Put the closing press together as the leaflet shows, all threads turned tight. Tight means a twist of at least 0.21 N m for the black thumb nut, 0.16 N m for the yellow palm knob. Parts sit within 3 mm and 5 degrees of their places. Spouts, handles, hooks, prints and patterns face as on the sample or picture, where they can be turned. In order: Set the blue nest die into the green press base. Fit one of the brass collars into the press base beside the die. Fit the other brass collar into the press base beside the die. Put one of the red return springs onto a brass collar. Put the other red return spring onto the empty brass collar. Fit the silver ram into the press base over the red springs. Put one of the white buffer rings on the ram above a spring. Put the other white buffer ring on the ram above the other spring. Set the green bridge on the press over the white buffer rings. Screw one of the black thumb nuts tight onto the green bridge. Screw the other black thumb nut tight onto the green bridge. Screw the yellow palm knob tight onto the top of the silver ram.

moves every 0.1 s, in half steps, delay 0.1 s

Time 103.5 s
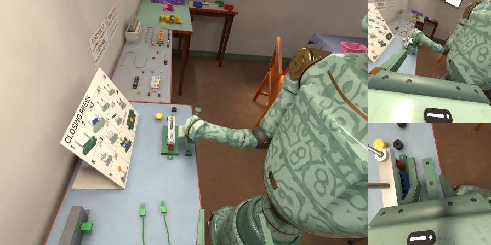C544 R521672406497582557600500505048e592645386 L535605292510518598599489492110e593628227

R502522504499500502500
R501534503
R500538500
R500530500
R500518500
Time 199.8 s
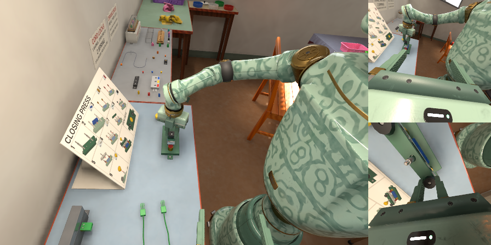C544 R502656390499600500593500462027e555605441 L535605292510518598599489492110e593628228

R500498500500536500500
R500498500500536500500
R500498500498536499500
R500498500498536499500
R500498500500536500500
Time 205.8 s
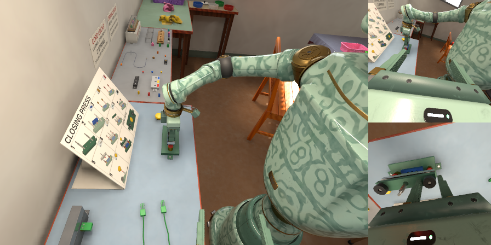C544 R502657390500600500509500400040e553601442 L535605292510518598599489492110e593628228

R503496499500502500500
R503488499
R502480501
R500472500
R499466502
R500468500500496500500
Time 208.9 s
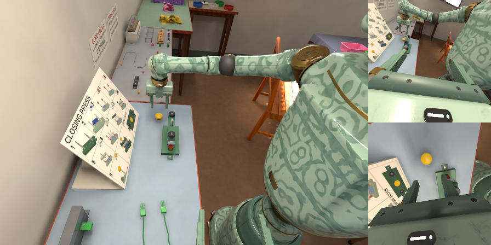C544 R485657433500600499599500513056e557602446 L535605292510518598599489492110e593628228

R500540526499460502500
R501540524501460503500
R500540522502464501500
R501538520502470501500
R500530514500480500500
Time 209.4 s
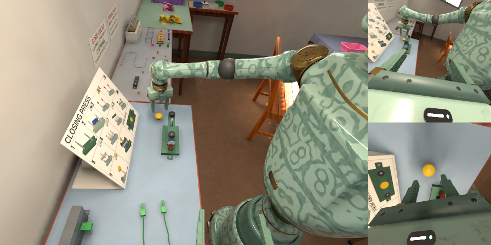C544 R485668440500600499589500546056e558606444 L535605292510518598599489492110e593628228

R500520507500490500500
hold
hold
hold
hold
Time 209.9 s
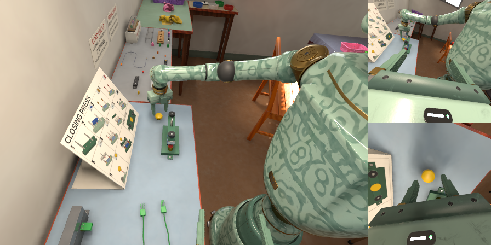C544 R485671441500600499586500552056e557606443 L535605292510518598599489492110e593628228

hold
R498510499500498500500
R496520500
R496532500499496502500
R498536499
R500530500
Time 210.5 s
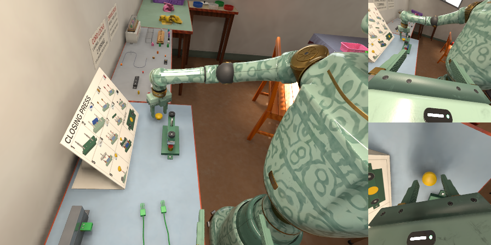C544 R484677441500600499584501553056e556608440 L535605292510518598599489492110e593628228

R500518500
R498508499502500501500
hold
hold
hold
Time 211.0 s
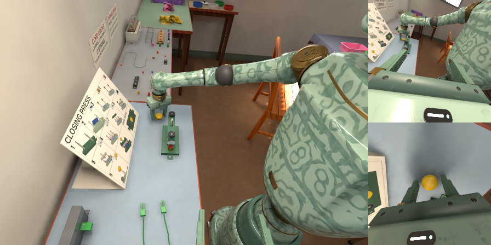C544 R484680441499600500584501554056e556609439 L535605292510518598599489492110e593628228

R502498501500500500477
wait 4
R501500498500500500495
hold
hold
R500488500
R503474499500498500500
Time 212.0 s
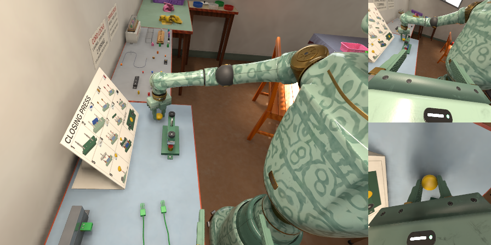C544 R484680441499600500584501554036e556609439 L535605292510518598599489492110e593628228

R506452494500490500500
R509436487500480500500
R513428480498472499500
R516430475498464499500
R518432471498460499500
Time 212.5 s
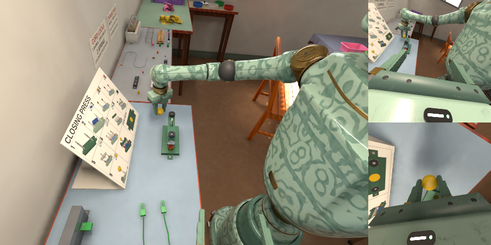C544 R486666438499600500575501566036e560605446 L535605292510518598599489492110e593628228

R521432468500460500500
R522434466501460498500
R524438463499460497500
R527442458498460499500
R529448455498462499500
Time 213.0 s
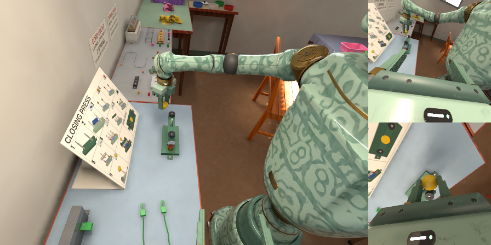C544 R492649429499600500547501588036e562600452 L535605292510517598599489492110e593628228

R531456448498462499500
R532464442499460497500
R534476436501460498500
R535486435500460500500
R535494439498466499500
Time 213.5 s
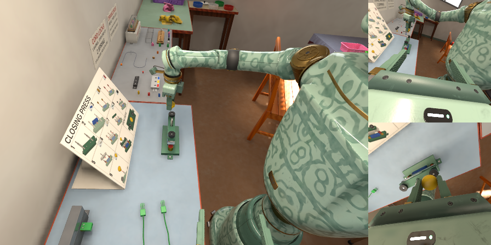C544 R500640415499600500514500599036e562598453 L535605292510518598599489492110e593628228

R529500447498472499500
R517508466498482499500
R508512484
R502508497
R502502501500500500500
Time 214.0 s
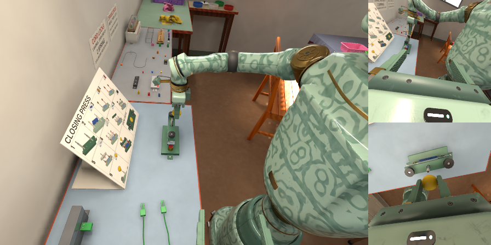C544 R506641406500600499496501600036e561599451 L535605292510518598599489492110e593628228

hold
hold
R500500500
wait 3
R496500500
R490500501
R486502500
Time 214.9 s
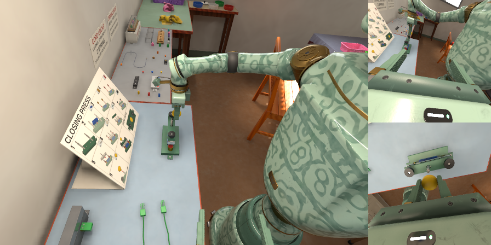C544 R505642406500600499496501600036e561600451 L535605292510518598599489492110e593628228

R481502500
R484504499
R491506499
R497512501
R500514500
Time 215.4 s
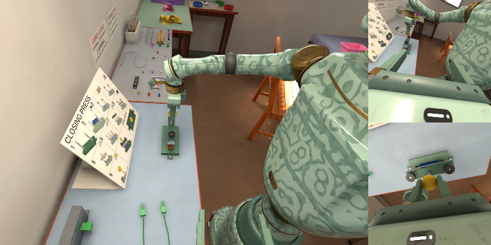C544 R501643406500600499496501600036e559601448 L535605292510518598599489492110e593628228

R500512500
R500508500
hold
hold
R502500501500546500500
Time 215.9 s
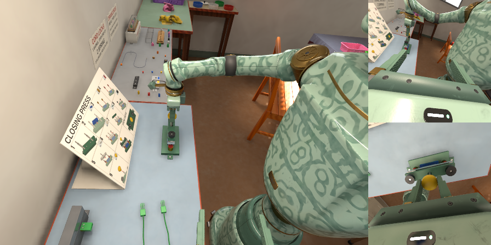C544 R501645406500600499496501600036e560602448 L535605292510518598599489492110e593628228

R502500501500592500500e500492504
R502500501500614500500
R500500500500616500500
R500500500500616500500
R500500500500616500500
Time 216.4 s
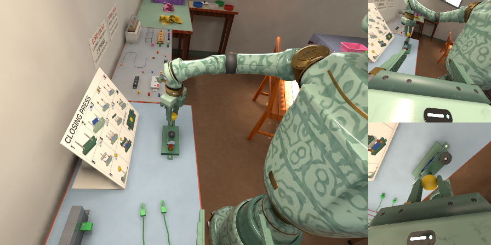C544 R501645406500600499572501570036e559598450 L535605292510518598599489492110e593628228

R500500500500616500500
R500500500500616500500
R500500500500616500500
R500500500500614500500e500492504
R500500500500616500500
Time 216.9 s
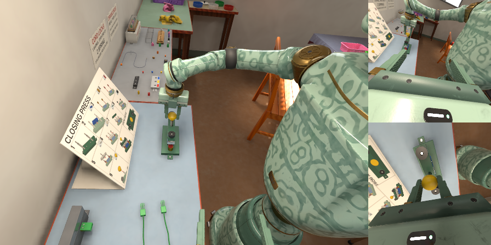C544 R501645406500600500596500473036e558594451 L535605292510518598599489492110e593628228

R500500500500616500500
R500500500500616500500
R500500500499616502500
R500500500499616502500
R500500500500616500500
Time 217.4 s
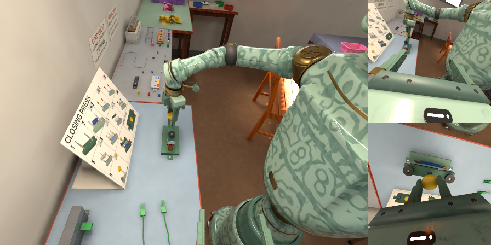C544 R501645406500600500526500403036e558591452 L535605292510518598599489492110e593628227

R500500500498616499500
R500500500498616499500
R500502500500616500500
R500502500500608500510
R500500500499570502500
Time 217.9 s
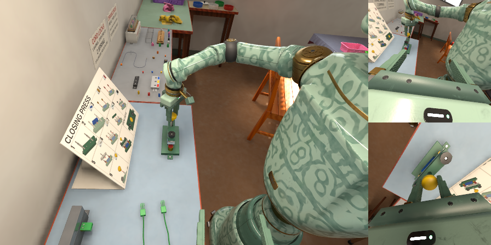C544 R501645406500600500430500429036e557587453 L535605292510518598599489492110e593628227

R500500500
hold
R503498499500492500500
R500498500500454500500e502512497
R500500500500412500500
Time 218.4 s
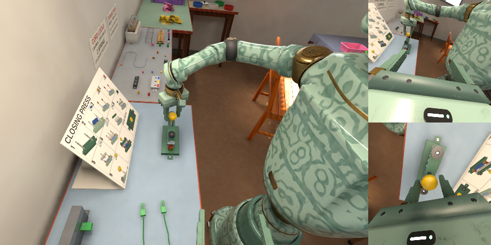C544 R501645406500600499419499441046e557588453 L535605292510518598599489492110e593628228

R500500500500390500500
R500500500500384500500
R500500500500384500500
R502500501500384500500
R502498501499386502500
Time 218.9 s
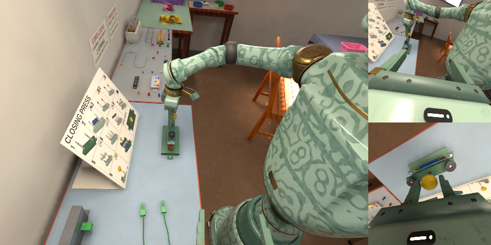C544 R501646406500600499505499400046e558591452 L535605292510518598599489492110e593628228

R503500499499386502500
R500498500500384500500
R500500500502384501500
R500498500500386500500e502520494
R503500499500386500500
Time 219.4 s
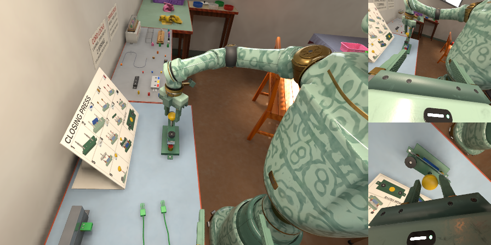C544 R501646406500600499589500454046e559595451 L535605292510518598599489492110e593628228

R501500498500384500500
R500500500501384503500
R500500500499386502500
R502500501500386500500
R500498500500384500500
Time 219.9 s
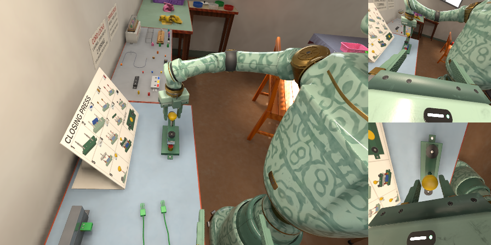C544 R501646406500600499585501553046e559598450 L535605292510518598599489492110e593628227

R500500500500384500500
R500498500499386502500e504522491
R502500501501386503500
R502500501501384503500
R500500500500384500500
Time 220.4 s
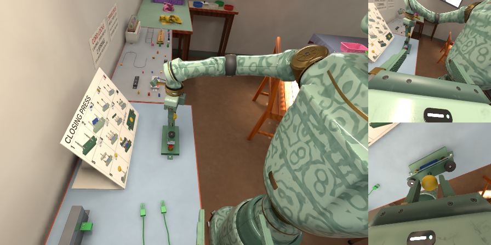C544 R501646406499600499498501600046e560603448 L535605292510518598599489492110e593628227

R501498498500386500500
R501500498500386500500e504522486
R500498500500384500500
R502500501500392500500
R502500501500432500500
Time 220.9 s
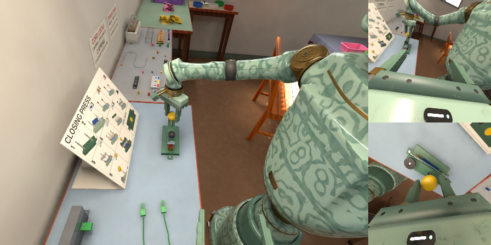C544 R501645406500600499413500549046e561608445 L535605292510518598599489492110e593628228

R500500500500474500500
R500498500
R500498500500500500487
hold
hold
hold
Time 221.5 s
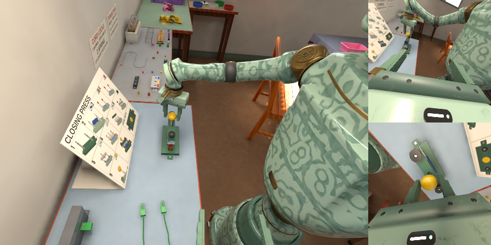C544 R501646406500600499405501530046e561608445 L535605292510518598599489492110e593628228

hold
hold
R502500501500508500500
R502500501502546501500
R502500501502588501495e499490509
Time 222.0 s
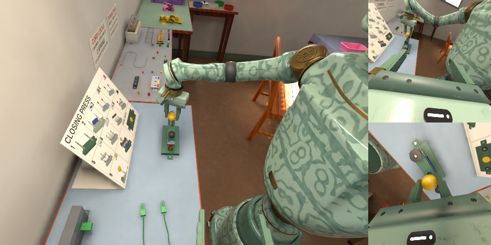C544 R501646406500600499406500535037e561607445 L535605292510518598599489492110e593628228

R500500500500610500500
R500500500500614500500
R500500500500616500500
R500500500500616500500
R500500500498616499500e500486507
